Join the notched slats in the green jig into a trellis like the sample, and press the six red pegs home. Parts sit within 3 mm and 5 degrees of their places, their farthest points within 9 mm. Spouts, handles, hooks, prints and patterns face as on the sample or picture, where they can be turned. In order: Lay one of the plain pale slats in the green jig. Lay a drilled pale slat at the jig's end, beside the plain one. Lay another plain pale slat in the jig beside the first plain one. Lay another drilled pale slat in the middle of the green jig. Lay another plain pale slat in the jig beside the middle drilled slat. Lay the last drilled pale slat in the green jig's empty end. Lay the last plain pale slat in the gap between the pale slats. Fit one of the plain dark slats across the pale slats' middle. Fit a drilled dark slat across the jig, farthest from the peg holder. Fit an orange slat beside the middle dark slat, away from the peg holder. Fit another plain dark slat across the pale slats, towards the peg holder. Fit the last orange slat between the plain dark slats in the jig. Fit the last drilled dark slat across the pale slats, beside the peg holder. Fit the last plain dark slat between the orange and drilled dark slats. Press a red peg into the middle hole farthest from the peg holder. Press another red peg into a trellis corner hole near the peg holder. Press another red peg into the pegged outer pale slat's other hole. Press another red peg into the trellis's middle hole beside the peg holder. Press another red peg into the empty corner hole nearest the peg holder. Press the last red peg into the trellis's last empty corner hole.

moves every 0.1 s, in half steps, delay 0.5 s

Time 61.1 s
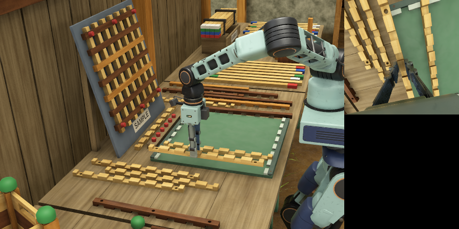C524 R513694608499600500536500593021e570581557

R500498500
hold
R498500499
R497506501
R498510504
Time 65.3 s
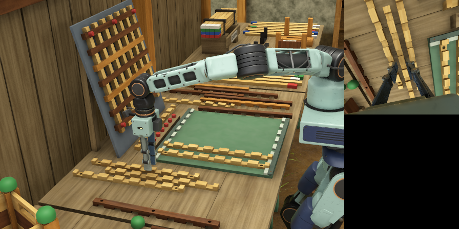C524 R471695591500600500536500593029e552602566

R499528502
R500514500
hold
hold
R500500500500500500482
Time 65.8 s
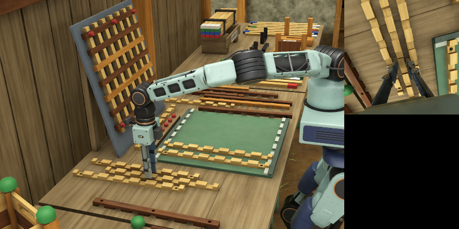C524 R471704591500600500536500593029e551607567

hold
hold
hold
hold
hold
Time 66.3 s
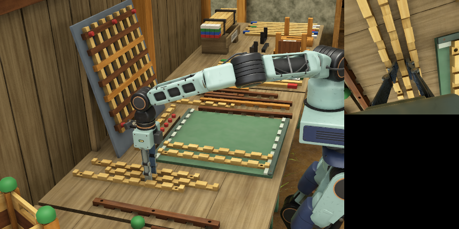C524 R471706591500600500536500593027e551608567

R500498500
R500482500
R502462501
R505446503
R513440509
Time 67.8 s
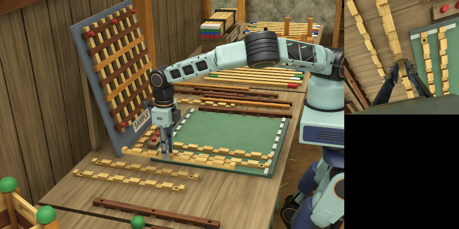C524 R491692605499600500536501593021e561589562

R568500577
R566502578
R557510574e479492537
R550522566e473504536
R535530547e475514528
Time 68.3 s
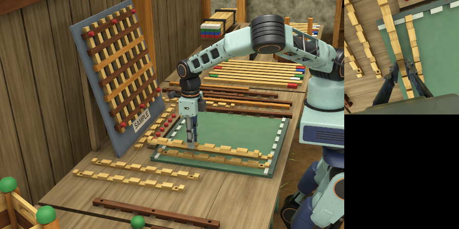C524 R513692624499600500536500593021e563580565

R520530526500500500500e479516519
R508518511
hold
hold
hold
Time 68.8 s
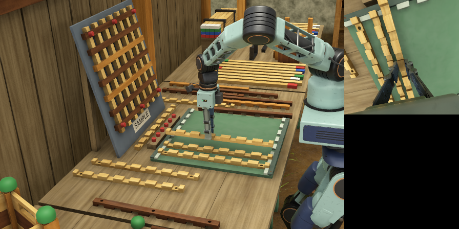C524 R528697642500600500536500593021e558578575

hold
R500504500
R499508502
R499512502
R499514502
R500512500
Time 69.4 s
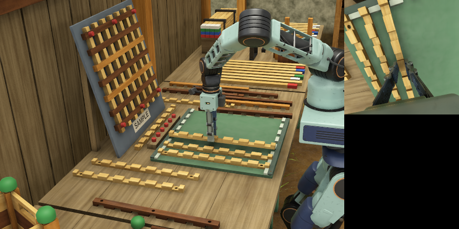C524 R529699644500600500536500593021e556580576

R502508496
R502506496
R498506499
hold
R500502500
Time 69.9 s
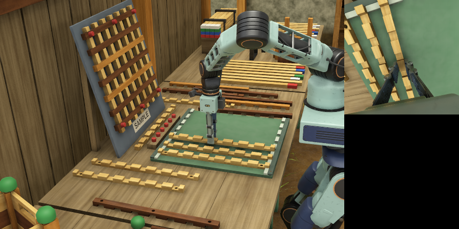C524 R529702644500600500536500593021e555581577

hold
hold
R500502500500500500513
hold
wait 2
R500492500
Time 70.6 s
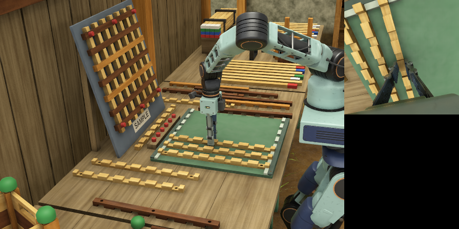C524 R529703644500600500536500593021e554582577

R500474500
R497458496
R489448490
R474454480
R456472464
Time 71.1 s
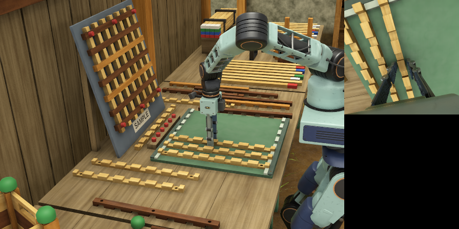C524 R529703644500600500536500593034e554582577

R440488451
R427498440
R423502436500498500500
R421500435
R421500435
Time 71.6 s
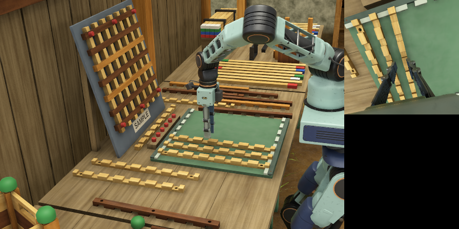C524 R523692639500600500536500593034e560577573

R421500435
R419500434
R420500437499498502500
R420500437
R419500434
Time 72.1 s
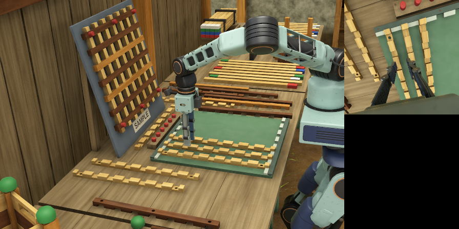C524 R502691622500600500535500594034e559585567

R421500435
R420502437
R424504439
R424506441499498502500
R437512452
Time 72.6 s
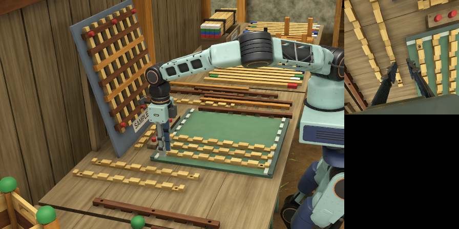C524 R480691604501600500534499594034e555595566

R457518469
R477514484
R490506493
R496502498
hold
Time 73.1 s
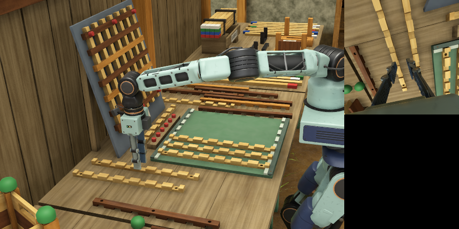C524 R460693587501600501533499594034e545609576

hold
R500514500
R498530499
R498540499
R500542500
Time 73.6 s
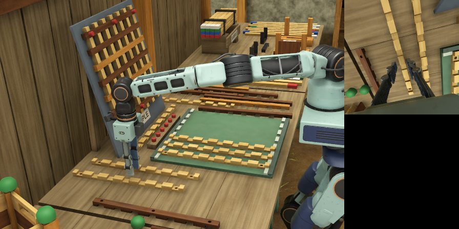C524 R457695585500600500533500594034e543612579

R502536501e499512502
R500528500e495502509
R497514501
hold
R500500500
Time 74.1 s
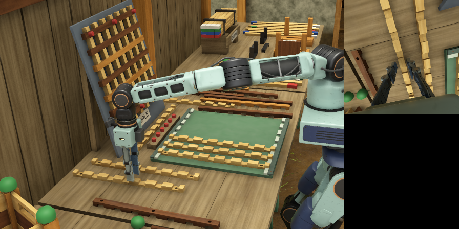C524 R457703585500600500533500594034e543617579

R503500499500500500477
hold
hold
hold
hold
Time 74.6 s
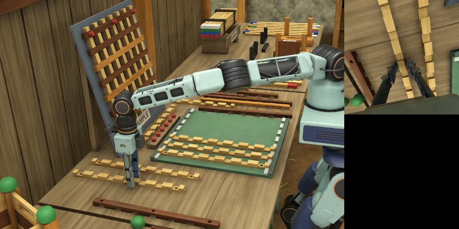C524 R456707585500600500533500594034e542617581

hold
R500496500
R500480500
R500462500
R508446502
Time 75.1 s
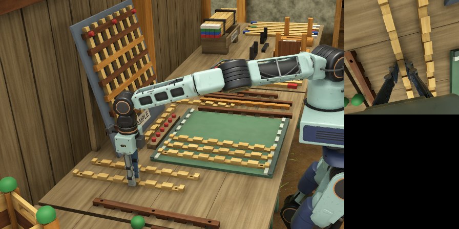C524 R457707585500600500533500594021e542617580

R519440503
R543452504
R568474508
R591490511
R605496515501502498500
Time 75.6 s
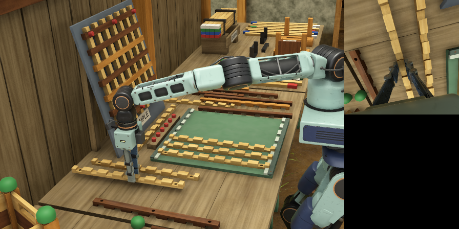C524 R457699585500600500533500594021e543612579

R610500522
R608500530
R605500540
R602500547
R594500553
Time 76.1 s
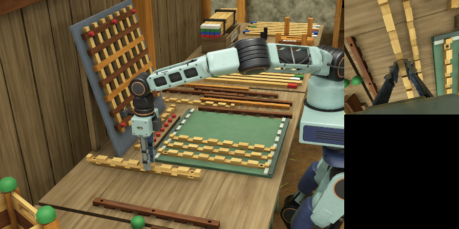C524 R477692587499600499534501594021e557594563

R590500562501502498500
R582500569
R580500577
R572500579
R567500584
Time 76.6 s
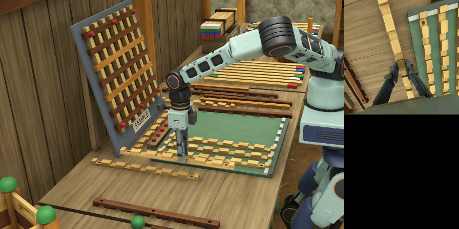C524 R505693599499600500534501594021e570579558

R561500587
R559500591
R559500591501502498500e476480560
R558502588e474482563
R556510585e468494562
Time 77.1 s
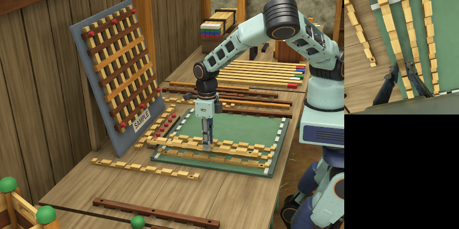C524 R526693619499600500535501594021e571569566

R549520576e465506561
R535528554e467514548
R520528531502500501500e474516529
R507518513
R503506504
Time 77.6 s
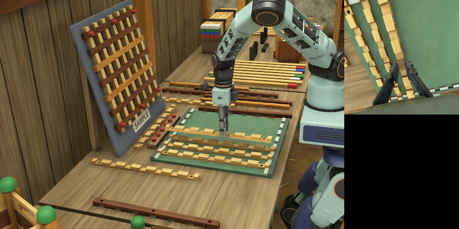C524 R541693642500600500536501593021e566565579

hold
hold
R499504502
R499508502
R499512502
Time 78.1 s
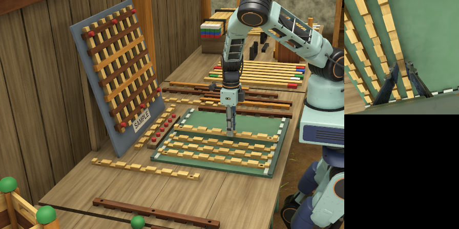C524 R548699652500600500536500593021e558567590

R499514502
R500512500
R502508496
R501508498
R500508500
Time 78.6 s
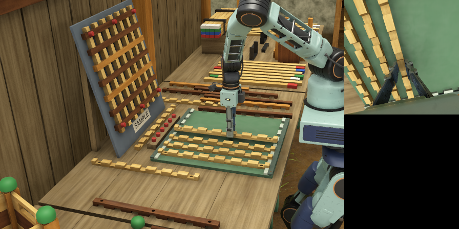C524 R548701652500600500536500593021e557569591

hold
hold
R498502499499500502510
hold
hold
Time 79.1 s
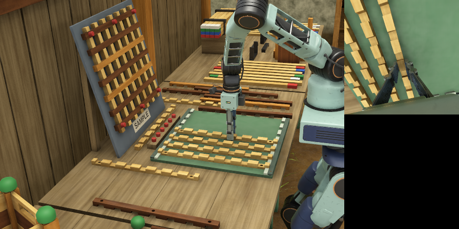C524 R548703652500600500536500593021e556570592

hold
R502490501
R502472501
R495456502500496500500
R486446506501490498500
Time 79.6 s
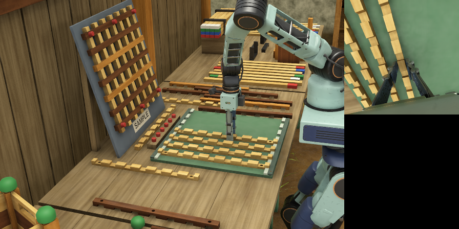C524 R548704652500600500536500593031e556570592

R471454512503484499500
R457472518502474501500
R446488522502466501500
R444498526502464501500
R443500525504462502500
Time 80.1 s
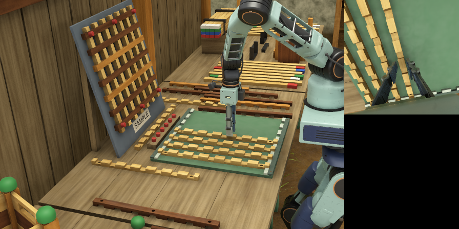C524 R547695653500600500532500595031e560565590

R443500525504462502500
R443500523503464504500
R445500524501464503500
R444500526502464501500
R443500525504464502500
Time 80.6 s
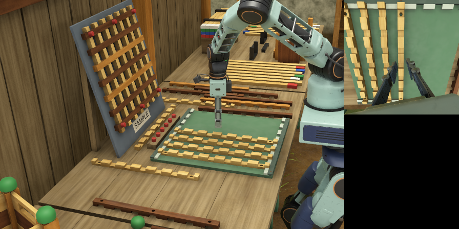C524 R533691659499600502503498600031e558567593

R443500523503464504500e481526511
R443500523503462504500e478532511
R443500525504462502500e478532511
R445498524504464502500e477536511
R445500524501464503500e479532519
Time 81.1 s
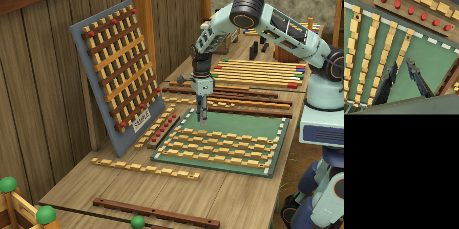C524 R517691666497600504468496595031e553572599

R443500523501464503500e483526525
R444500526503464504500e480534521
R443500525503464504500e480536521
R443500523504464502500
R443500525504464502500
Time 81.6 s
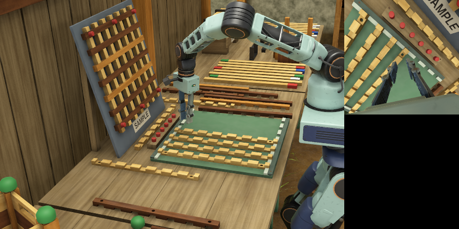C524 R502691672495600504437494577031e547581603

R440504525503466504500
R434506529501470503500
R437512526501476503500
R453518521
R472516511501498503500
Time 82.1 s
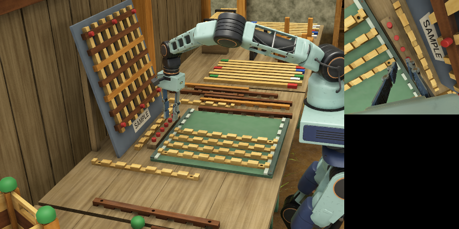C524 R486691679492600504414491551031e542590611

hold
hold
R500498500
hold
R498508499
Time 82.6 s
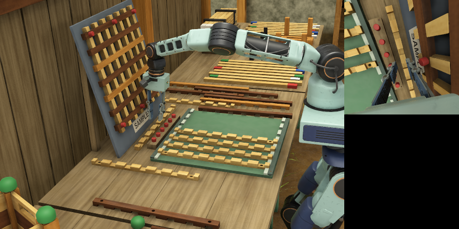C524 R473694685491600503407490536031e539601623

R496520498
R495534497
R496540500
R497540501
R496532503
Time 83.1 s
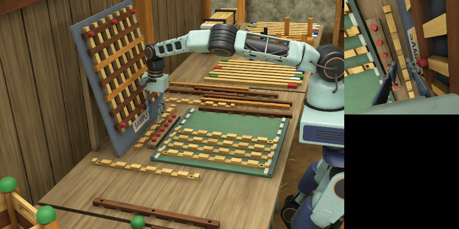C524 R472695685490599503407490536031e539601623

R497524501
hold
hold
R502500501500500500480
hold
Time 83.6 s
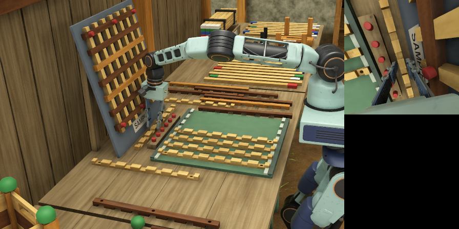C524 R471705684490599503407490536031e538607624

hold
hold
R498500499
hold
R500498500
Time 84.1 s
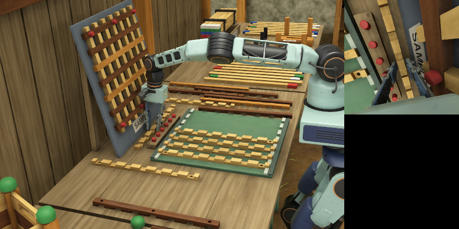C524 R471706685490599503407490536023e537608624

R503482499
R505462498
R511444497500506500500
R520438497501512498500
R533452492501522498500
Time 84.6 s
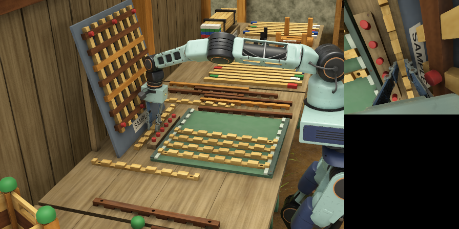C524 R471706685490599503407490536021e537608624

R546474490498532499500
R550490490498536499500
R552496491499536497500
R549498491499536497500
R550500490499536497500
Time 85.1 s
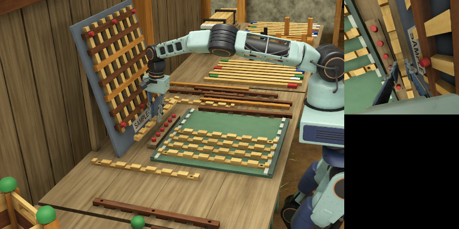C524 R476693683490599505411489544021e539598619

R552500491499538497500
R552500491498536499500
R550500490498536499500
R550500490499536497500
R550500490499536497500
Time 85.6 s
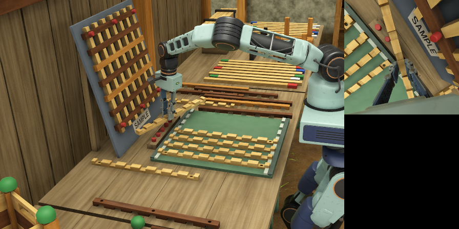C524 R489692681493600506431491572021e541591609

R549500491499536497500
R549498491498536499500
R552500491498536499500
R552500491499536497500
R550500490499536497500
